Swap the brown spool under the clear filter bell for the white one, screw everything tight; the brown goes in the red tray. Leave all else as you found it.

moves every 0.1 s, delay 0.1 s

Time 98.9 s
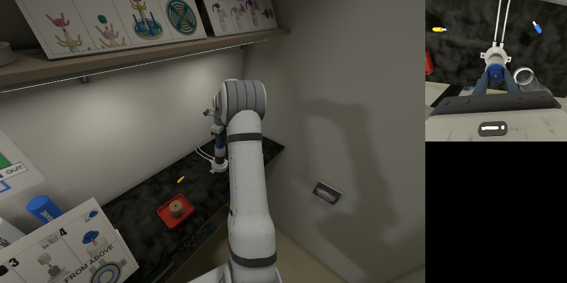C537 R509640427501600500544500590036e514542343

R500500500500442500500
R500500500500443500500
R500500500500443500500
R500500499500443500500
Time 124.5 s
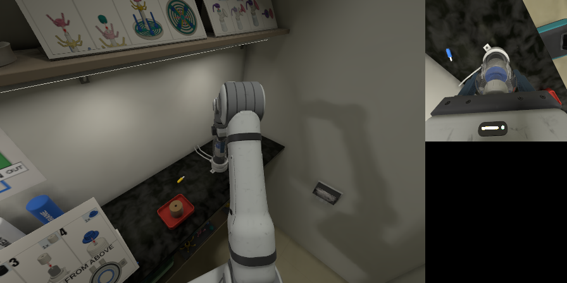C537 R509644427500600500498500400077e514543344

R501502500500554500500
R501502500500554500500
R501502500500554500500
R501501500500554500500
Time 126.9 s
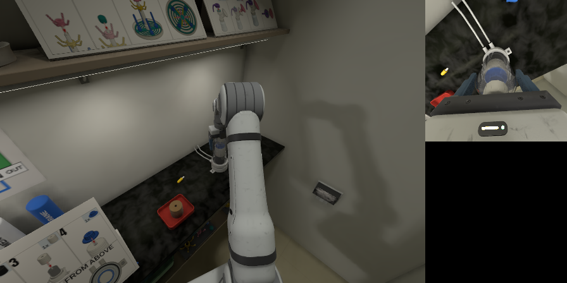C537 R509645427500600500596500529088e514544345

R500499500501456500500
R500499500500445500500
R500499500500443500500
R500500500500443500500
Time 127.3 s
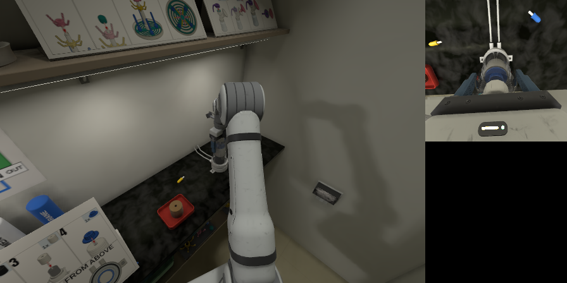C537 R509645427500600500561500579088e514544345

R500500500500443500500
R500500500500442500500
R500500500500442500500
R500499499500443500500
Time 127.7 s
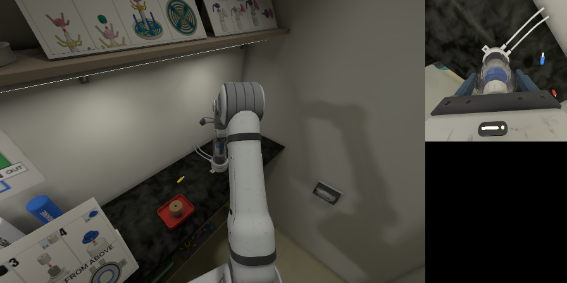C537 R509645427500600500472500596088e514544345

R500499499500443500500
R500499500500443500500
R500500500500443500500
R500500500500443500500
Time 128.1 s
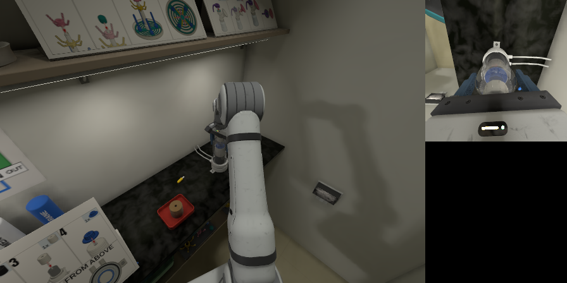C537 R509645427500600500415500553088e514544345

R500500500500443500500
R500500500500443500500
R500500500500443500500
R500499500501443500500
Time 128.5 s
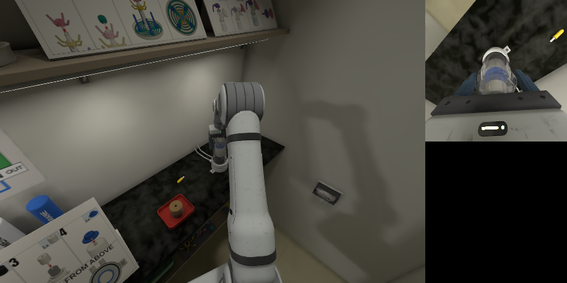C537 R509645427500600500404500473088e514544345

R500499500501443500500
R501499499500442500500
R501500500500442499500
R500500500500443500500
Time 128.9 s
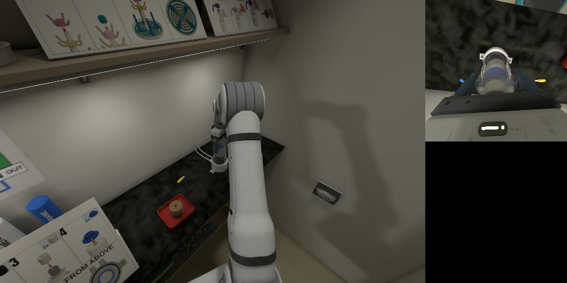C537 R509645427500600500456500410088e514544344

R499500499500443500500
R500500500500443500500
R500499500501443500500
R500499500501443500500
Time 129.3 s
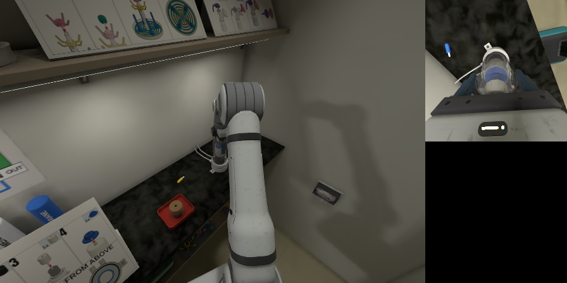C537 R509645427500600500537500407088e514544345

R500499499500443500500
R500500500500443500500
R500500500500447500500
R501500500500466500500
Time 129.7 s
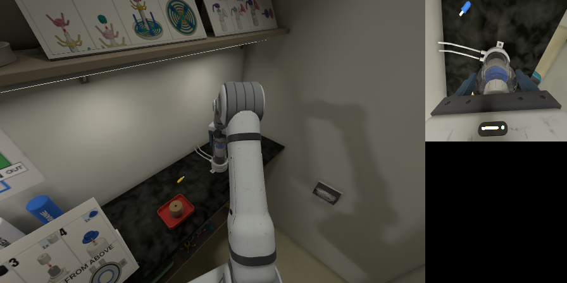C537 R509645427500600500593500464088e514544344

R500500500500487500500
R500500500
R500500500500500500478
hold
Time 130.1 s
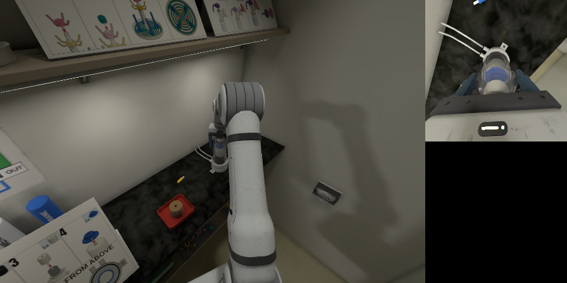C537 R509645427500600500599500484088e514544345

hold
hold
hold
hold
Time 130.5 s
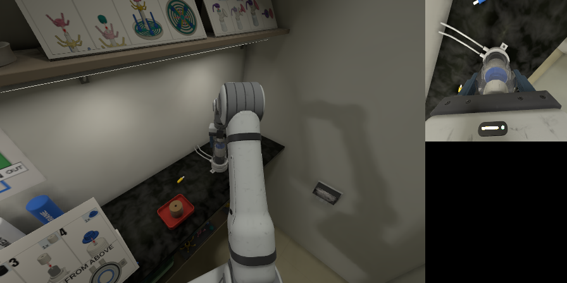C537 R509645427500600500599500484077e514544345

R500500500500523500500
R500500500500546500500
R500500500500557500500
R500500500500557500500
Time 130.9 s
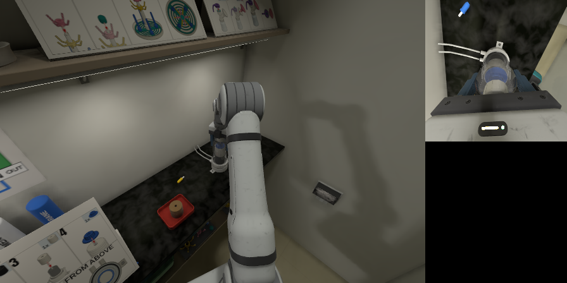C537 R509645427500600500583500445077e514544345

R500500500500557500500
R500500500500557500500
R500500500500557500500
R500500500500557500500
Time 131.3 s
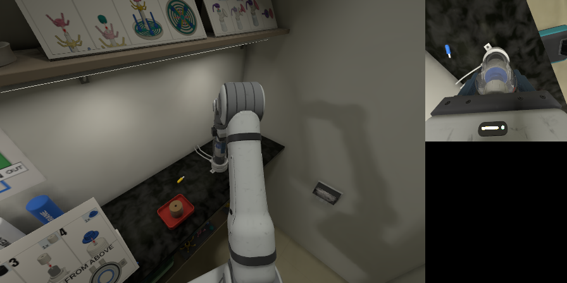C537 R509645427500600500515500401077e514544345

R500500500500557500500
R500500500500557500500
R500500500500557500500
R500500500500557500500
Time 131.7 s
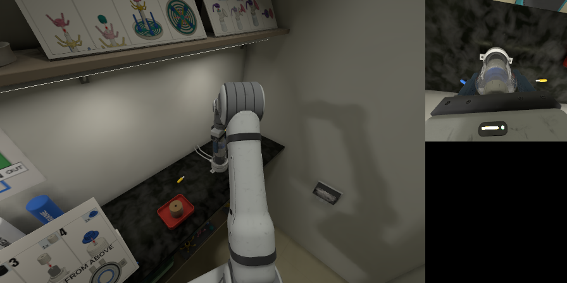C537 R509645427500600500437500422077e514544345

R500500500500557500500
R500500500500558500500
R500500500500558501500
R500500500500557501500
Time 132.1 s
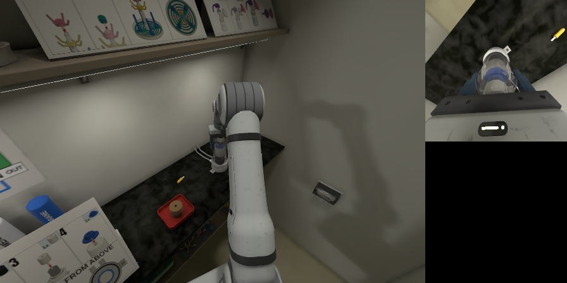C537 R509645427501600500400501495077e514544345

R500500500500557501500
R500500500500557501500
R500500500500557501500
R500500500500557501500
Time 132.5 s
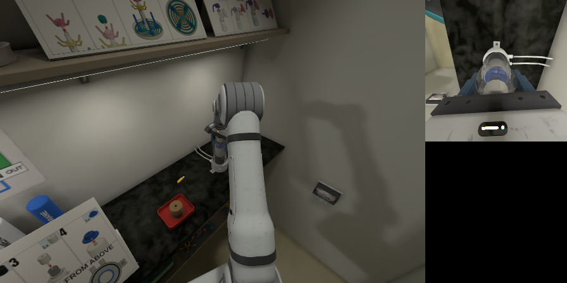C537 R509645427501600500429501570077e514544345

R500500500500557500500
R500500500501557500500
R500500500500557500500
R500500500500557500500
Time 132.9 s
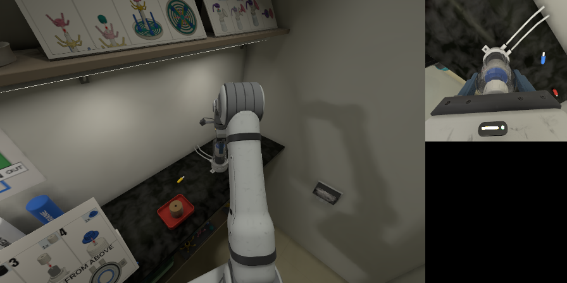C537 R509645427500600500504500600077e514544345

R500500500500557500500
R500500500500558500500
R500500500500558500500
R500500500500553500511
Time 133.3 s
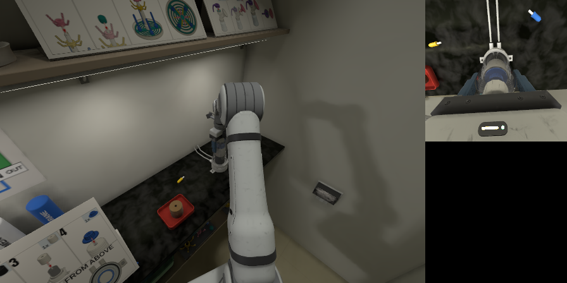C537 R509646427500600500577500563077e514544345

R500500500500534500500
R500500500500510500500
R500500500500481500500
R500500500500459500500
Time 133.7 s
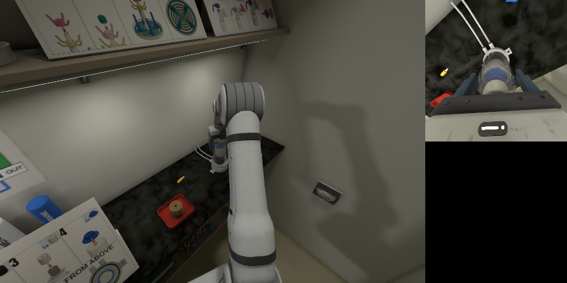C537 R509646427500600500595500532088e514544345

R500500500500449500500
R500500499500448500500
R500499499500448500500
R500499500500448500500
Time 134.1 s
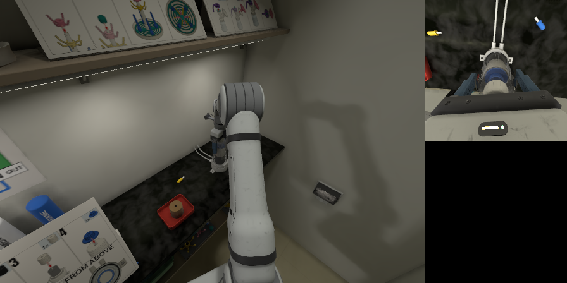C537 R509646427500600500550500587088e514544345

R500500500500447500500
R500500500500447500500
R500500500500448500500
R500499500500448500500
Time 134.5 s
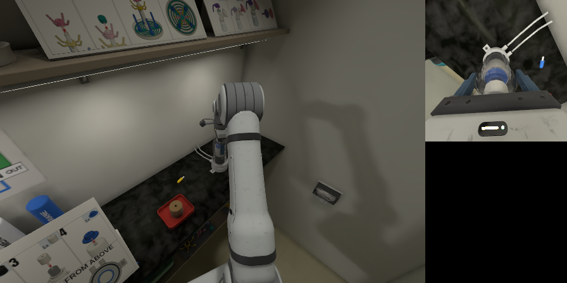C537 R509646427500600500475500597088e514544345

R500500500500448500500
R500500500500448500500
R500500499500448500500
R500500500500448500500
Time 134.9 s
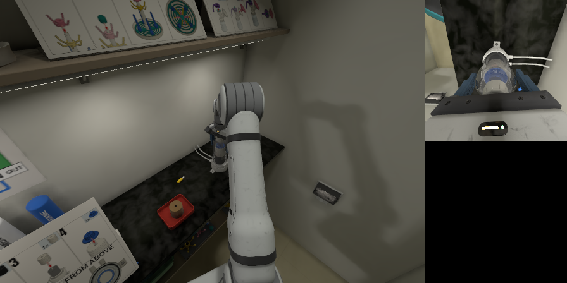C537 R509646427500600500415500553088e514544345

R500499500500448500500
R500499500500451500500
R500500500500468500500
hold
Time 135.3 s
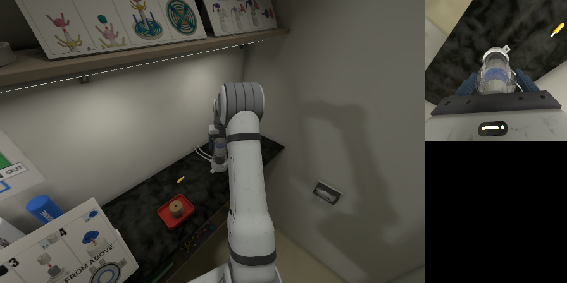C537 R509646427500600500401500485088e514544345

hold
R501499499500500500478
hold
R500500500
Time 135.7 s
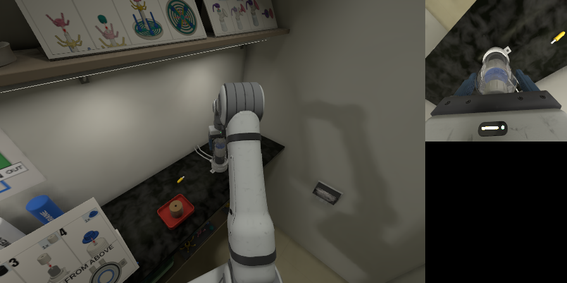C537 R509646427500600500402500480087e514544345

hold
hold
hold
hold
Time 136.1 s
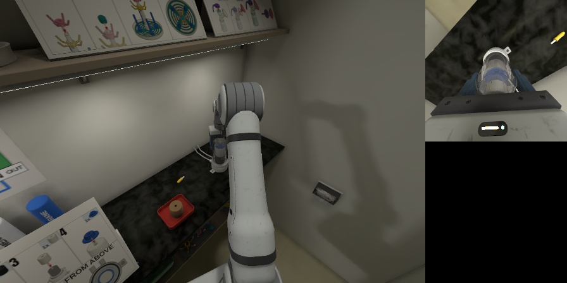C537 R509646427500600500402500480077e514544345

hold
R500500500500522500500
R500500500500545500500
R500501500500554500500
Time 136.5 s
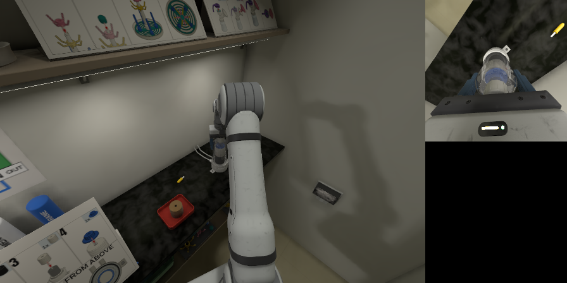C537 R509646427500600500400500501077e514544345

R500501500500554500500
R500501500500554500500
R500501500500554500500
R500501500500554500500
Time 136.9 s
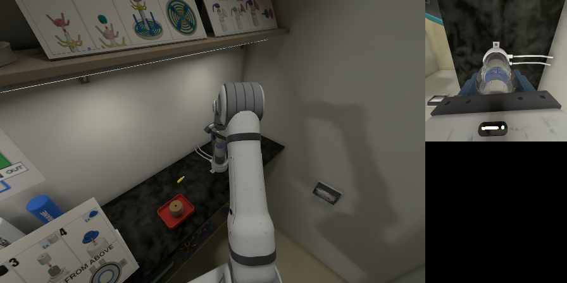C537 R509646427500600500431500572077e514544345

R500501500500552500500
R500501500500541500500
R500500500500528500500
R500500500500521500500
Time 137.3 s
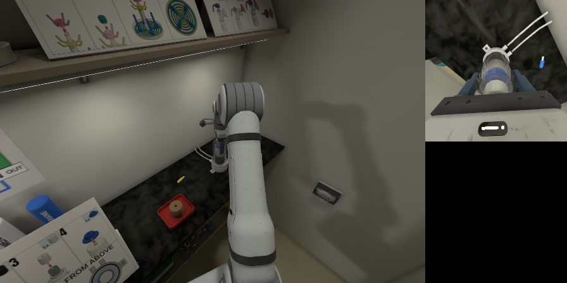C537 R509646427500600500490500599077e514544345

R500500500500520500500
R500500500500520500500
R500500500500520500500
R500500500500521500500
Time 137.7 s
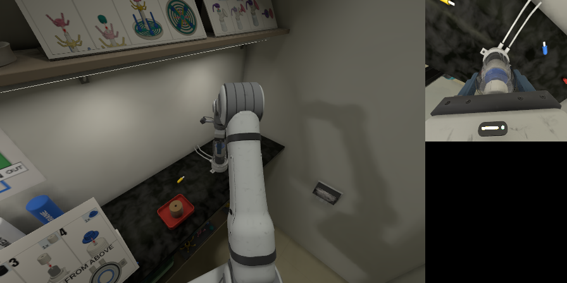C537 R509646427500600500518500598077e514544345

R500500500500520500500
R500500500500515500500
R500500500500511500500
R501500500500509500500
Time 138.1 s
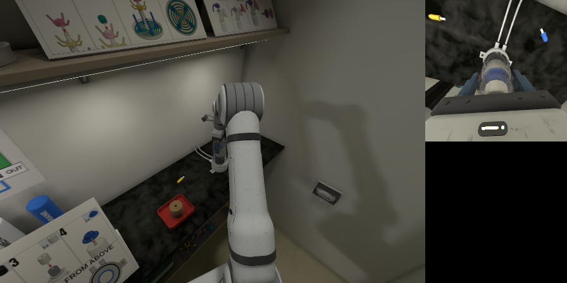C537 R509646427500600500540500592077e514544345

R501500500500508500500
R500500500500509500500
R500500500500499500500
hold
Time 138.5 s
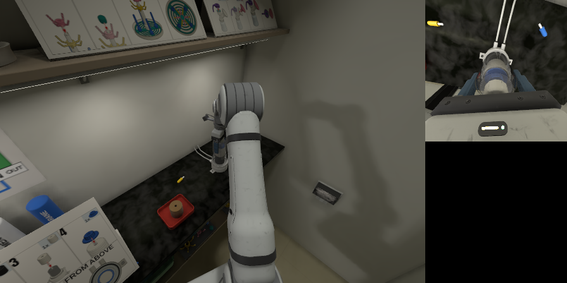C537 R509646427501600500547500588077e514544345

hold
hold
hold
R500500500500504500500
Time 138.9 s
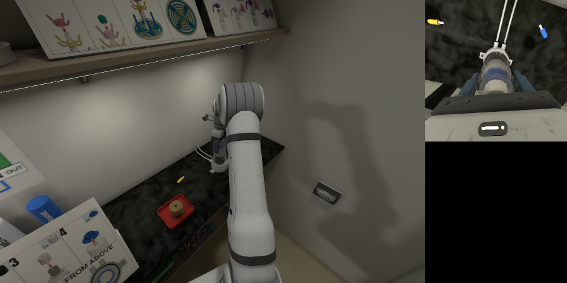C537 R509646427501600500545500589076e514544345

R500500500500509500500
R500500500500508500500
hold
hold
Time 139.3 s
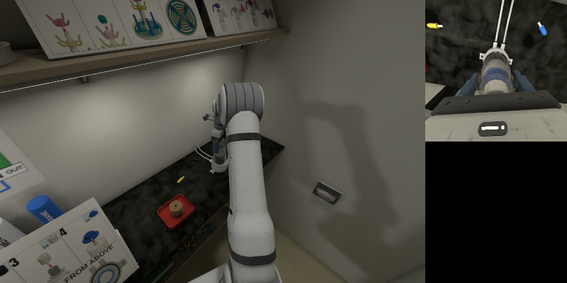C537 R509646427501600500549500587077e514544345

R500500500500504500523
hold
hold
hold
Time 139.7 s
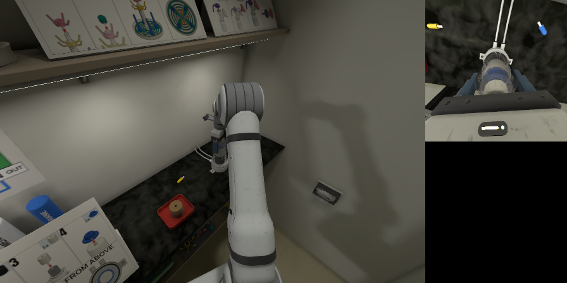C537 R509646427501600500550500586083e514544345

hold
hold
hold
hold
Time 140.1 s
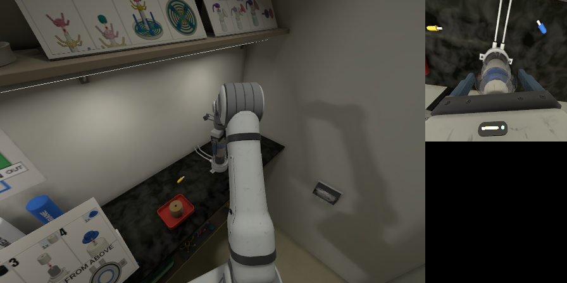C537 R509646427501600500552500585100e514544345

R500489500500500500510
R500476500
R500462499
R500455497500500501500
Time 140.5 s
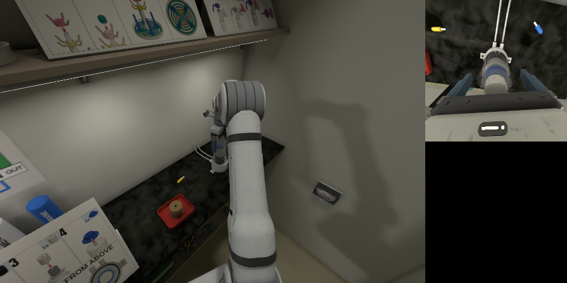C537 R509639427501600500552500585110e514543343

R501456489
R502464476
R504473461
R504478452
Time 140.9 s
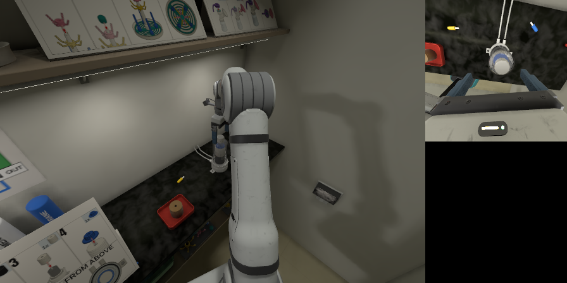C537 R510623420500600500552500585110e515536334

R505484448
R504488450
R504493461
R503497474
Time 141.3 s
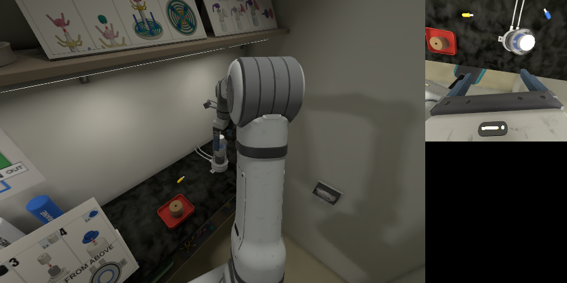C537 R511616400500600500552500585110e516525315

R501500488
R500500496
hold
hold
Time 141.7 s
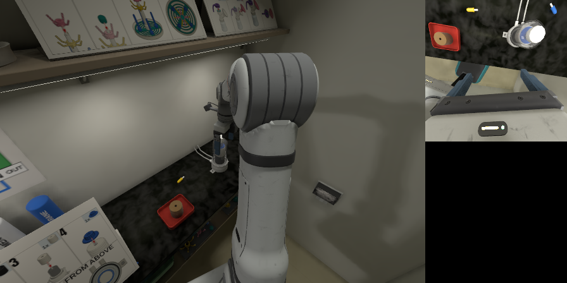C537 R512616395500600500552500585110e516522309

hold
hold
hold
hold
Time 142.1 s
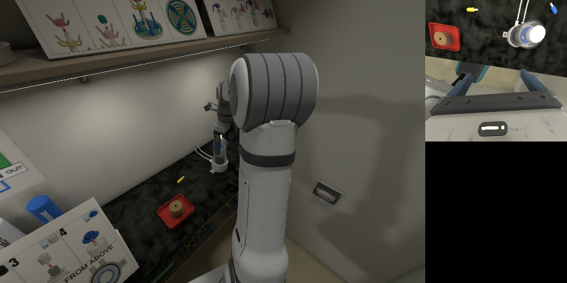C537 R512616395500600500552500585110e516522309

hold
hold
hold
hold
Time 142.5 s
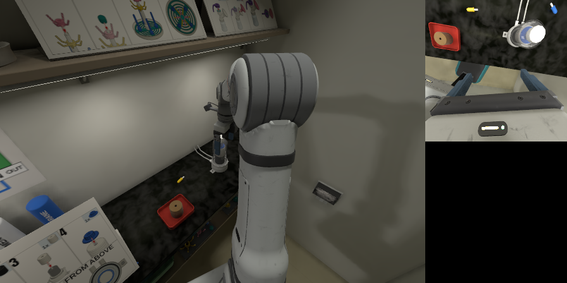C537 R512616395500600500552500585110e516522309

hold
hold
hold
hold
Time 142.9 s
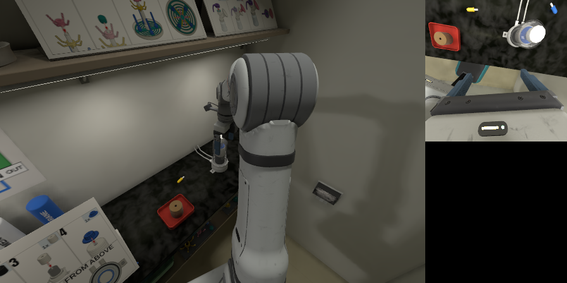C537 R512616395500600500552500585110e516522309

hold
hold
hold
hold
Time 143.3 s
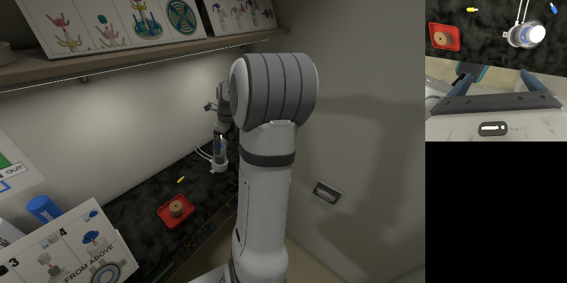C537 R512616395500600500552500585110e516522309

done
